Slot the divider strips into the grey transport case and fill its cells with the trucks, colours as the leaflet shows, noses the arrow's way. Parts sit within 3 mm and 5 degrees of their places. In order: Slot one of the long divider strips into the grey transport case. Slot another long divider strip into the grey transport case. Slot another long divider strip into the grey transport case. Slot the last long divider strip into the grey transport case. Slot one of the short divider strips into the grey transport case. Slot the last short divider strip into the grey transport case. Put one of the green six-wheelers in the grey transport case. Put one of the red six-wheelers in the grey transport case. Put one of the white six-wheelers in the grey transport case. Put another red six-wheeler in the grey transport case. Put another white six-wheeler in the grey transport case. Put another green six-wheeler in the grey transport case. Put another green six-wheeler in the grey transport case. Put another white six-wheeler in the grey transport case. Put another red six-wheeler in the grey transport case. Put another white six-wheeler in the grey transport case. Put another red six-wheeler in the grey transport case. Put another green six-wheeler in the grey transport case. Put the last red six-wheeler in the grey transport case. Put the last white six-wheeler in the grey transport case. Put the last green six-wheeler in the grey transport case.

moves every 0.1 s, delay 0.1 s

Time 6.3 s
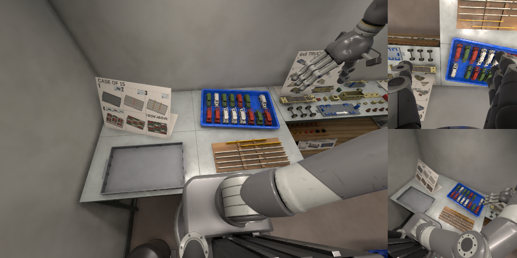C557 R628597373500600500400500492152t500408676i530590678m500590678r470590678e599543280 E495557

B500500527
B500500539
R499500501 B500500550
B500500559
B500500565
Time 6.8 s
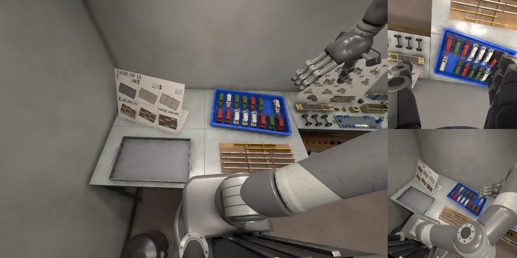C557 R628597374500600500400500492152t500408676i530590678m500590678r470590678e599543280 E495557

R499499500 B500500570
B500500574
B500500575
R499500500 B500500574
B500500572
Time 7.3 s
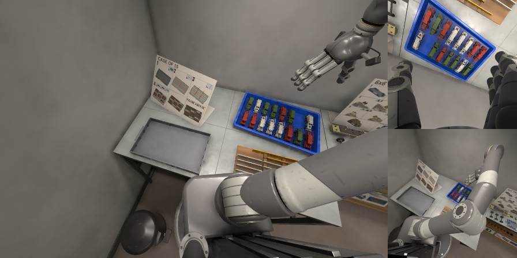C557 R628597374500600500400500492152t500408676i530590678m500590678r470590678e599543281 E495557

B500500567
B500500560
R501500499 B500500551
B500500541
B500500530
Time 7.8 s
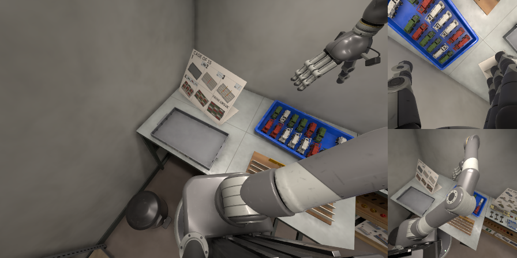C557 R628597374500600500400500492152t500408676i530590678m500590678r470590678e599543280 E495557

B500500518
R501500499 B498500507
R502500499 B489500500
B475500499
B465500499
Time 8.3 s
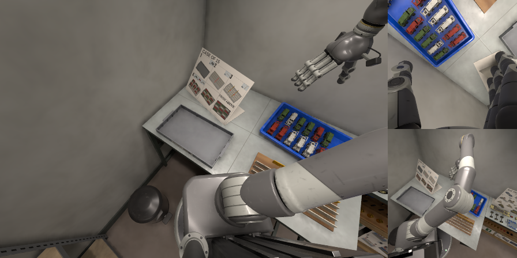C557 R628597373500600500400500492152t500408676i530590678m500590678r470590678e599543280 E495557

B466500500
B477500500
B492500498
B500500491
B501500479
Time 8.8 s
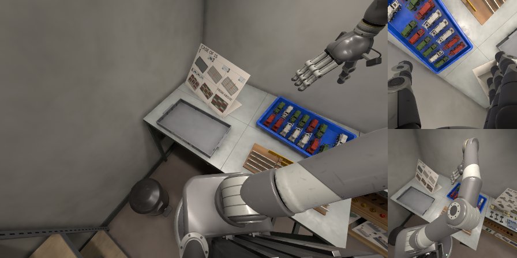C557 R628597373500600500400500492152t500408676i530590678m500590678r470590678e599543280 E495557

R501499498 B500500466
B500500455
B500500446
R500500500 B500500438
R501500499 B500500432
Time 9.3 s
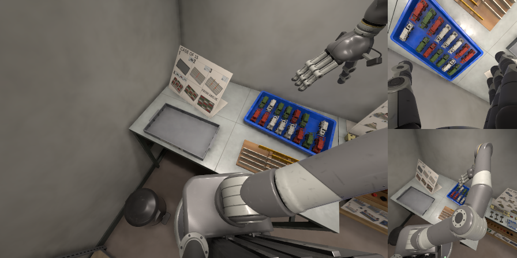C557 R628597373500600500400500492152t500408676i530590678m500590678r470590678e599543280 E495557

B500500427
B500500425
B500500425
B500500427
B500500431
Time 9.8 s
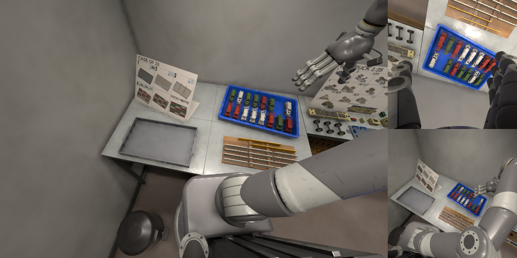C557 R629597373500600500400500492152t500408676i530590678m500590678r470590678e599543280 E495557

B500500437
B500500446
B500500455
B500500465
R499500501 B500500476
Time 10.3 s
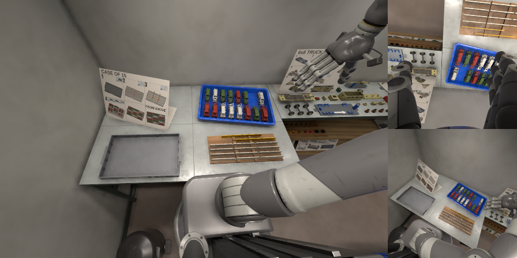C557 R629597373500600500400500492152t500408676i530590678m500590678r470590678e599543280 E495557

B500500489
R498500501
hold
hold
hold
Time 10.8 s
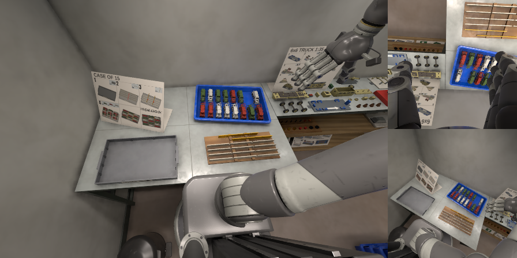C557 R628597373500600500400500492152t500408676i530590678m500590678r470590678e599543280 E495557

R494504498500501500500t500505500i500494500m500494500r500494500
R487509496500503500500t500512500i500488500m500488500r500488500
R482512494500510500500i500489500m500489500r500489500
R480514493500517501500t500510499i500490499m500490499r500490499
R480514494500522502500t500508499i500490499m500490499r500490499
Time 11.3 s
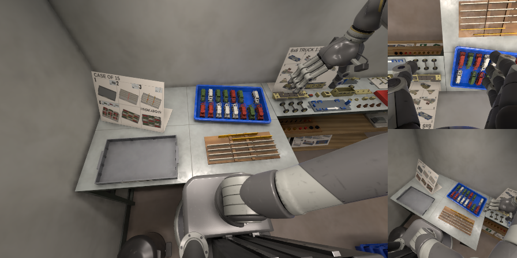C557 R621602371500600500400500507135t500420676i530577678m500577678r470577678e598542275 E495557

R482513494501525502500t500507500i500489500m500489500r500489500e500499488
R483512494501527501500t500506500i500488500m500488500r500488500e500499488
R484512494500527502500t500507500i500488500m500488500r500488500
R484512495500527502500t500507500i500488500m500488500r500488500
R483512495501527501500t500508499i500488500m500488500r500488500
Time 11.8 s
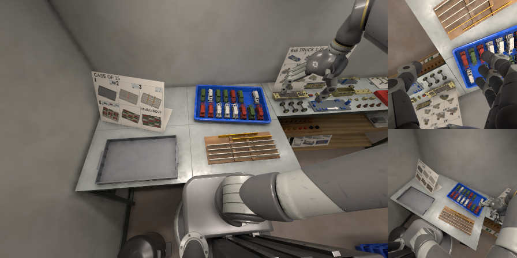C557 R611609368498600501416497555107t500429676i530560678m500560678r470560678e596540270 E495557

R483511494501527501500t500509499i500488500m500488500r500488500
R483511494501527501500t500510500i500488500m500488500r500488500e494495489
R484512495501527501500t500510500i500488500m500488500r500488500
R484512495501527501500t500511500i500488500m500488500r500488500
R483511495502527501500t500511500i500488500m500488500r500488500
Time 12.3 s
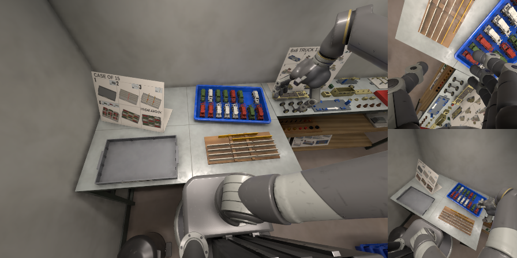C557 R602616365498600504456495589077t500442676i530543678m500543678r470543678e591536265 E495557

R483512494502526501500t500511500i500488500m500488500r500488500
R484512494501526501500t500512500i500488500m500488500r500488500e490494492
R484511495501526501500t500512500i500488500m500488500r500488500e509507490
R485511495501526500500t500512500i500488500m500488500r500488500e527519488
R485512494502527500500t500512500i500488500m500488500r500488500e527520490
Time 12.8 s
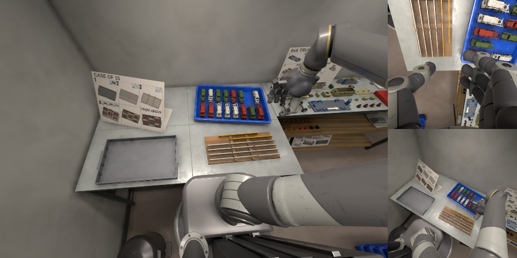C557 R593623362501600507505493600044t500458676i530525678m500525678r470525678e592537260 E495557

R483512495502527500500t500512500i500495500m500495500r500495500e518514493
R482512495501527500500t500512500i500495500m500495500r500495500e510509497
R483512495501527500500t500513500i500496500m500496500r500496500e505505500
R484513495501527500500t500513500e498499501
R484512495501527500500t500506500i500499500m500499500r500499500e491492503
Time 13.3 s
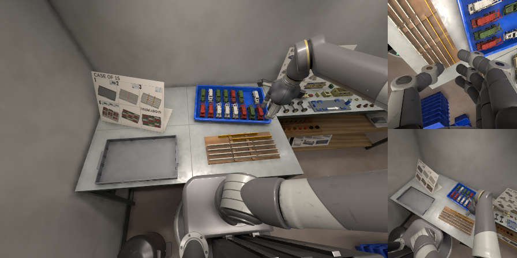C557 R584630359506599508554490584018t500475676i530516678m500516678r470516678e597541258 E495557

R483512495501527500500t500507497i500495498m500495498r500495498e489490504
R483513495501527499500t500503500i500499500m500499500r500499500e497497506
R483513495501527499500t500505498i500497499m500497499r500497499e501501508
R484512496501527499500t500511496i500495498m500495498r500495498e495495509
R484512495501527499500t500501501i500501501m500501501r500501501
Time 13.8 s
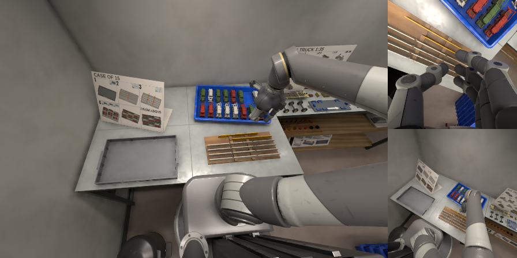C557 R575637357511599506588487545007t500483674i530513677m500513677r470513677e593538262 E495557

R483512495500527499500t500501500i500500501m500500501r500501500
R484512496500527500500t500505499i500498500m500498500r500498500
R484513496500527500500t500498501i500502500m500502500r500502500
R484513495501527499500i500503500m500503500
R484512495500527499500t500496502r500504501e484492515
